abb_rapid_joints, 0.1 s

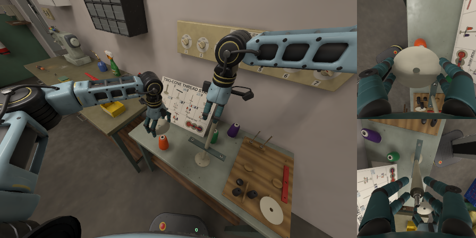R joints 131 28 -118 99 -55 79 78, 454 -92 361, 0 2 -100, -94 34 0, 27, tips 18 -22 131, 19 21 131, -19 22 131, -19 -22 131. L joints 96 36 -98 96 -86 85 29, 487 128 236, 0 0 -100, 86 -50 0, 86, tips 19 51 132, 19 -51 132, -19 -52 132, -19 51 132. Torso joints 703. Base. Camera 134 7 675, 68 5 -74, 8 -100 0
T_ROB_R: MoveAbsJ [130.7,28.0,-118.1,98.6,-55.3,78.8,78.2], vmax, fine, tool0;
T_ROB_R: g_MoveTo 27.0;
T_ROB_R: Set_thumb [18.4,-21.9,130.7];
T_ROB_R: Set_index [18.6,21.3,131.1];
T_ROB_R: Set_middle [-18.6,21.8,130.7];
T_ROB_R: Set_ring [-18.6,-21.6,130.7];
T_ROB_L: MoveAbsJ [95.9,36.2,-98.2,96.5,-85.9,84.6,29.5], vmax, fine, tool0;
T_ROB_L: g_MoveTo 85.5;
T_ROB_L: Set_thumb [18.7,50.8,131.5];
T_ROB_L: Set_index [18.6,-50.9,131.6];
T_ROB_L: Set_middle [-18.6,-52.3,131.8];
T_ROB_L: Set_ring [-18.6,51.4,131.7];
Set_torso [703.3];
Set_base [0.0,0.0,0.0];

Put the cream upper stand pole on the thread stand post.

T_ROB_R: MoveAbsJ [127.2,30.7,-112.5,101.0,-58.9,82.0,46.8], vmax, fine, tool0;
T_ROB_R: g_MoveTo 27.3;
T_ROB_R: Set_thumb [18.4,-21.8,130.7];
T_ROB_R: Set_index [18.6,21.4,131.0];
T_ROB_R: Set_middle [-18.6,21.3,130.6];
T_ROB_R: Set_ring [-18.6,-21.9,130.8];
T_ROB_L: MoveAbsJ [95.9,36.2,-98.2,96.4,-85.8,84.7,29.4], vmax, fine, tool0;
T_ROB_L: g_MoveTo 70.7;
T_ROB_L: Set_thumb [18.0,35.9,132.5];
T_ROB_L: Set_index [20.6,-30.0,131.6];
T_ROB_L: Set_middle [-16.6,-26.5,131.8];
T_ROB_L: Set_ring [-16.6,29.3,131.7];
